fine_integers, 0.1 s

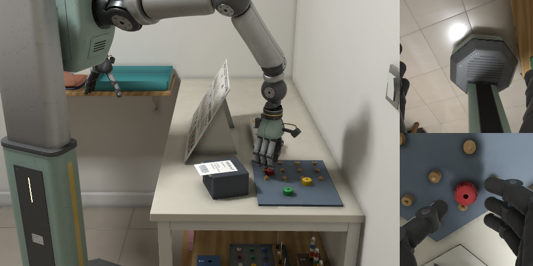R 205 -645 57, 0 0 -100, -98 18 0, 40, tips 0 -30 145, 23 27 146, 0 28 147, -23 27 146. L 453 171 112, 0 0 -100, 0 -100 0, 126, tips 0 76 145, 23 -74 147, 0 -74 147, -23 -74 147. Base. Camera -1171 -1075 721, 83 41 -37, 44 -90 -1
20494,-64544,5678,20126,-24114,-16,3960,0,-2955,14452,2303,2716,14640,0,2775,14652,-2303,2678,14620,45331,17073,11193,-31408,-8,32,12610,0,7575,14485,2303,-7409,14653,0,-7409,14653,-2303,-7409,14653,0,0,0

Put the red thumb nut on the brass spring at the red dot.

20515,-64462,4321,19632,-24514,-46,3940,0,-3014,14442,2303,2635,14580,0,2787,14645,-2303,2668,14616,45372,17064,11185,-31414,-7,39,12610,0,7575,14485,2303,-7409,14653,0,-7409,14653,-2303,-7409,14653,-15,-5,0
